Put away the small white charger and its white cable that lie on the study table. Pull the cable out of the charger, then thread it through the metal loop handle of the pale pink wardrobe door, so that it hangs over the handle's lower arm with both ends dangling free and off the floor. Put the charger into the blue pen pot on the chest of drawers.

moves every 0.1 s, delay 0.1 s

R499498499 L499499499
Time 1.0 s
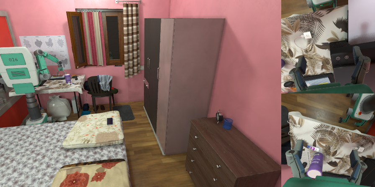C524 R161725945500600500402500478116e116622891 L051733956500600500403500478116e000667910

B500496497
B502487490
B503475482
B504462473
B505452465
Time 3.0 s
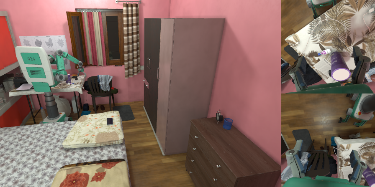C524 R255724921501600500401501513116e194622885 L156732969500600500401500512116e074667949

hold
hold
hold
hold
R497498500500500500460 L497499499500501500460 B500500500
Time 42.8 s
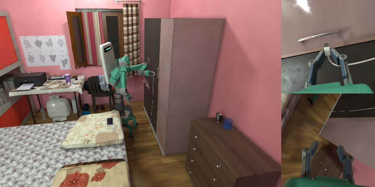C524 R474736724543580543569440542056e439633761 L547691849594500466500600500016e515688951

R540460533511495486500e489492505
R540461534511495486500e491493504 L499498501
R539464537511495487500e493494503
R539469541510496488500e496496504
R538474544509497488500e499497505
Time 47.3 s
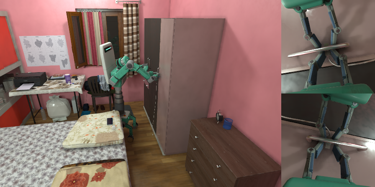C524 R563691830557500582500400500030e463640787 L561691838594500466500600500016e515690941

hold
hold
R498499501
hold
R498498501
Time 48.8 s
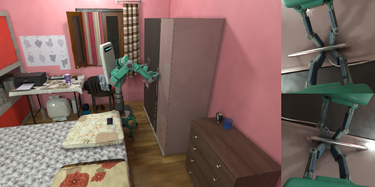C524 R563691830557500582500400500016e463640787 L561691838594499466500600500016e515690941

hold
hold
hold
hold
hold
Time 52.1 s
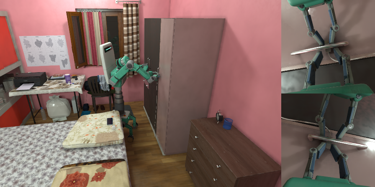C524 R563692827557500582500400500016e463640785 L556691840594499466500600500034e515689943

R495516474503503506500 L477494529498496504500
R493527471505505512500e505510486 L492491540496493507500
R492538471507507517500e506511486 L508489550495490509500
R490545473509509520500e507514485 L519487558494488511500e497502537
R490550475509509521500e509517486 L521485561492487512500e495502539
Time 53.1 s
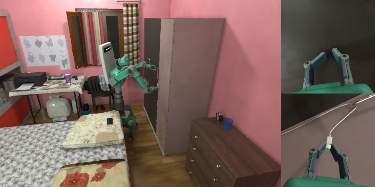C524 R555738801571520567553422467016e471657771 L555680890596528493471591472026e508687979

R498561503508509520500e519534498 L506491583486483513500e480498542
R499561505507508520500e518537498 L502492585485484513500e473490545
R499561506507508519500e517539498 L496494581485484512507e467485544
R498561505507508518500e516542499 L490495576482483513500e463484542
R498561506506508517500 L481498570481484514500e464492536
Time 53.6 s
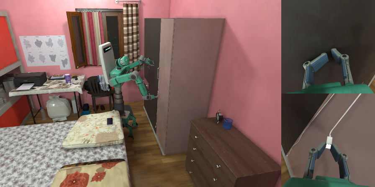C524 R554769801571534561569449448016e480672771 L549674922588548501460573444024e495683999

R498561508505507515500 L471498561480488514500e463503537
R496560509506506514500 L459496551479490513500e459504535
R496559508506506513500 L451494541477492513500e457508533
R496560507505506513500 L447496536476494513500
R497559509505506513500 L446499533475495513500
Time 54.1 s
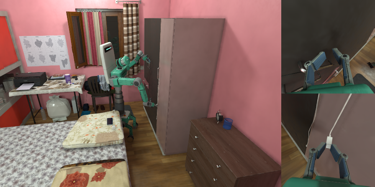C524 R553807806566548557572479434016e487704775 L529673956571570493463529412030e466687999

R497555509505505512500 L443501528474497513500
R498548508504505511500 L440502524474499513500
R498534505503504508500e498533513 L438503520474501512500
R499520503502502505500 L436504516474502511500
R499508501501501502500 L435505511474504510500
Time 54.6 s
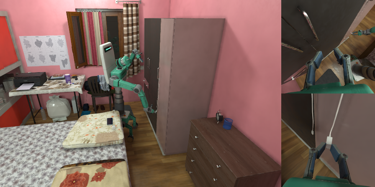C524 R552831810561556556569498427016e486723779 L501675969557573463464481408034e441699999

L435506508474507510500
L438506505476508509500e442542493
R500499500 L443506503478508507500
L456505501483507505500
L472503500489506504500
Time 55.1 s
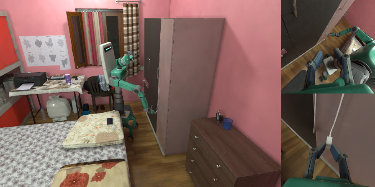C524 R552834811560556556568500427016e486725780 L468679974541556427462438431034e409722999

L487500499
L495499499499501501500
hold
hold
hold
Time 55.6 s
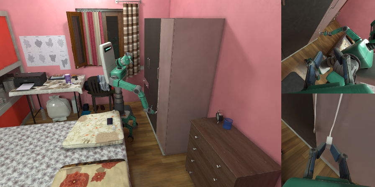C524 R552834811560556556568500427016e486725780 L460680974535549420461430440034e404728999

hold
R499498499 L499498498
R500498498 L499498497
hold
R499499499
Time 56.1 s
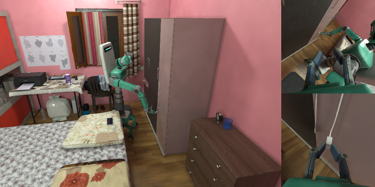C524 R552834810560556556568500427016e486725780 L460680974535549420461430440034e404728999

hold
hold
hold
R499499500500500500524
hold
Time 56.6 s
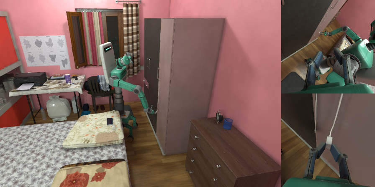C524 R552834810560556556568500427016e486725780 L460680974535549420461430440034e404728999

hold
hold
hold
hold
hold
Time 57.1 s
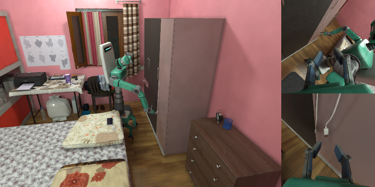C524 R552834810560556556568500427040e486725780 L460680974535549420461430440034e404728999

hold
R496496495
R491493489
R483490480
R476486472499498500500
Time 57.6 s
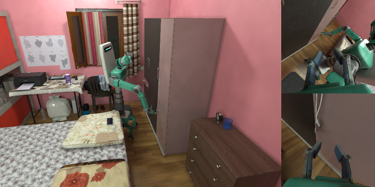C524 R550833808560556556568500427040e486724778 L460680974535549420461430440034e404728999

R469481465497496500500e497472478
R465477461494493501500e497466480
R462474460492490502500e496462482
R461472458490488502500e495458486 Le501500500
R460471458489487503500e494459489
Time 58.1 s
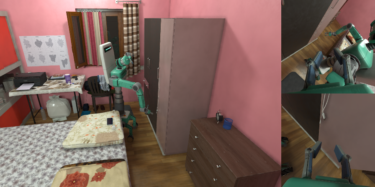C524 R531821787553563556576494435040e483703765 L460680974535549420461430440034e405728999

R461470458488486503500e493458493
R460471457488486503500e493463496
R460470456488486503500e492464498
R460470456488487503500e492466500
R460471457488487503500e492469501
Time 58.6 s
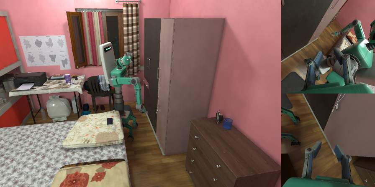C524 R510806764536578552590486458040e478682762 L460680974535549420461430440034e405728999

R460471457488486503500e492472502
R459471456488486503500e491475502
R457476457489487503500e491480499
R455481458489487503500e491485496
R452488458489488503500e490491491
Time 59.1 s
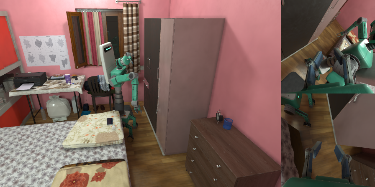C524 R490792743523588542597484481040e474671761 L460680974535549420461430440034e405728999

R449493458490489503500e489496487
R448496459491489502500e488499483
R448498460491489502500
R448498460490490503500
R448498461490490503500
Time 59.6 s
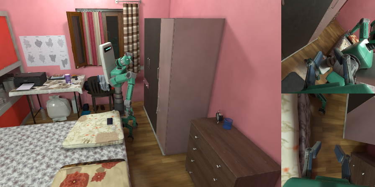C524 R463789721512595529599486505040e466667752 L460680974535549420461430440034e405728999

R447498461490490502500e482501479
R448498460490490502500
R448497460490490502500
R448497461491490502500
R452498464491490502500
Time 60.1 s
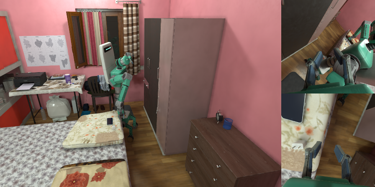C524 R435788700504599512596493526040e454667740 L460680974535549420461430440034e405728999

R458498469492492502500e479503484
R469498477494494502500e485503489
R481498486496496502500e490501493
R491498493e495500497
Re499500500
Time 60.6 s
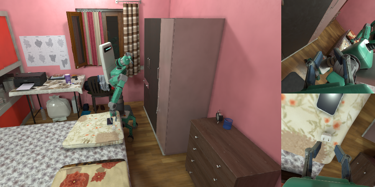C524 R415788685500600501592500539040e443669731 L460680973535549420461430440034e405728999

hold
hold
R500498501
L499499501
R500498502
hold
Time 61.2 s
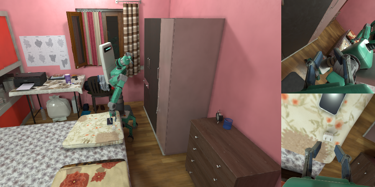C524 R414788685500600500592500539040e443668731 L460680973535549420461430440034e405728999

hold
hold
R500508501
R500518501499501499500
R499525501499502499500
R499526501500502500500e496519490
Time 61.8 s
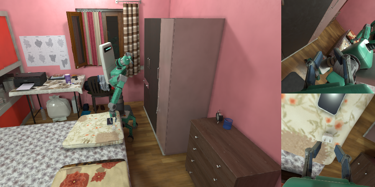C524 R415792685500600500592500539040e441670729 L460680974535549420461430440034e405728999

R500520501e499516493
R500511501e498508496
R500503501e498503498
Re499501499 Le496499499
hold
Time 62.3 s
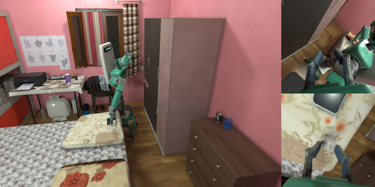C524 R415801685500600500593500537040e440677726 L460680973535549420461430440034e404728999

hold
hold
hold
R499498500500500500460
hold
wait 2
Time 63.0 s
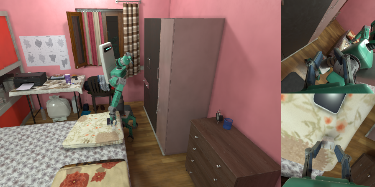C524 R415801685500600500593500537035e440677726 L460680973535549420461430440034e404727999

hold
hold
hold
hold
R500493501
R499484501
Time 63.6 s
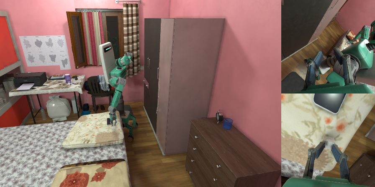C524 R415801685500600500593500537023e440676726 L460680973535549420461430440034e404727999

R499469501
R497456502e510473518
R491448503e508470520
R482445504500499500500e503469519
R469447506
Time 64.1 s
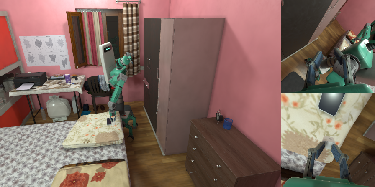C524 R412780686500600499593500537023e443661735 L460680973535549420461430440034e404727999

R459452508
R454454508
R452455508e485480507
R454458508500499501500e486484506
R458461507e486486505
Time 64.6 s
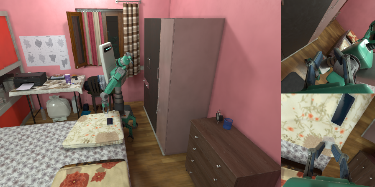C524 R392757689501600499593500538023e436650739 L460680974535549420461430440034e404727999

R469471506e489490503
R480481504e493495501
R491491502
hold
hold
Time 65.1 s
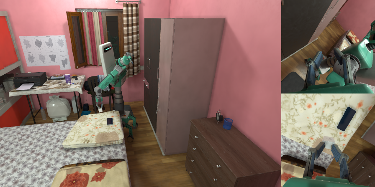C524 R377744692500600499592500539023e431645741 L460680974535549420461430440034e404727999

hold
hold
R500499499
hold
R499499500
hold
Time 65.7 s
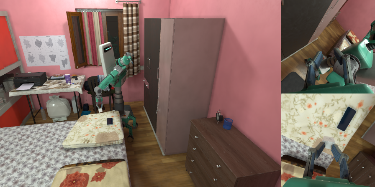C524 R377744692500600499592500539023e431645740 L460680973535549420461430440034e404727999

hold
hold
B503500502
B511500508
B523501516
B534502523
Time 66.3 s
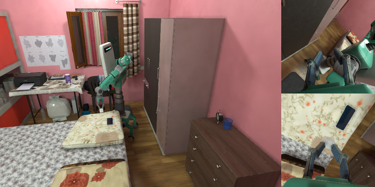C524 R386744690500600499591500541023e439645740 L461680974537549421463430439034e405727999

B544502530
B553503536
B559504540
B563504543
R501497502 B564504545
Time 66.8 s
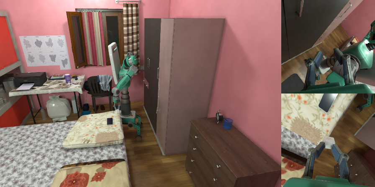C524 R435744687500600500586500552023e475645742 L476680977546549426471430435034e411727999

B564504545
B560504542
B555503538
R498498501500500499500 B547503533
B538502527
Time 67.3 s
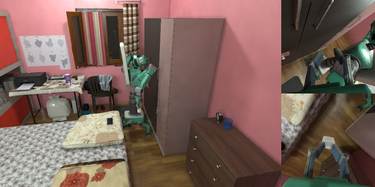C524 R503744692500600499576501565023e537645755 L493680986558549435482430431034e421728999

B527501519
B516500511
B505498504
B500492501
B499481500
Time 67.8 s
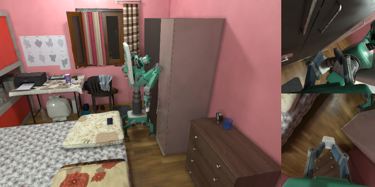C524 R517743694500600499573500568023e550645758 L496680988561549437485430430034e423727999

B499468500
B500457499
B500449499
B500443500
B500439501
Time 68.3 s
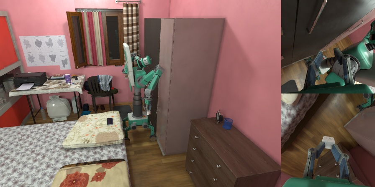C524 R521744673500600499573500568023e552646739 L500680967560549437485430430034e427727999

B500437500
B500436500
B500437500
B500440500
B500446500
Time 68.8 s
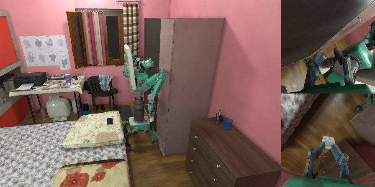C524 R528744636500600500573500568023e560645700 L507680928561549438485430430034e434727963

B500453500
B500462500
B500472500
B500484500
hold
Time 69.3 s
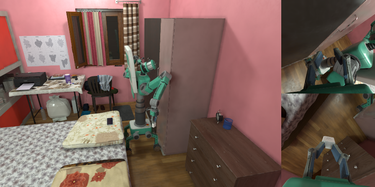C524 R531745616500600500573500568023e564644683 L510680909561550438485431430034e437728945

hold
hold
hold
hold
hold
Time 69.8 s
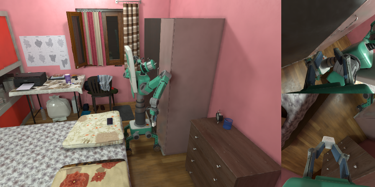C524 R531743618500600499573500568023e564645682 L510680912561549437485430430034e437728945

hold
hold
hold
hold
B500499500
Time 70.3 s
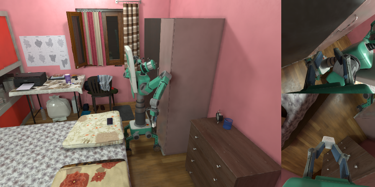C524 R531744617500600500573500568023e564645681 L510680910561549438485430430034e437727945

B500495500
B500488500
B500481500
B500473500
B500466499
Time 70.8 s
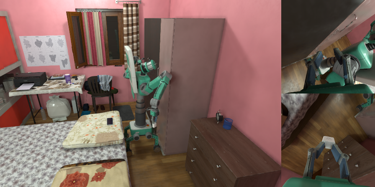C524 R532743613501600499573500568023e565645677 L511681906561549437485430430034e438727941

B499460499
B499455500
B500449500
B500445499
B500440499
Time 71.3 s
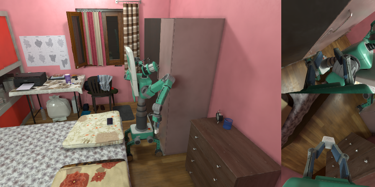C524 R537744584500600499573500568023e569646647 L516680878560549437485430430034e444727912

B500436499
B499434500
B499431500
B500430499
B500429499
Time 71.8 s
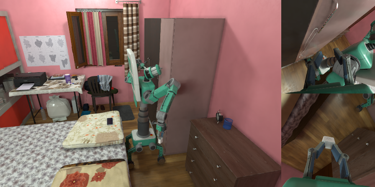C524 R543744548500600499573500568023e576645611 L523680841560549437484430430034e451727876

B499429499
B499430499
B500432499
B500434500
B499437500
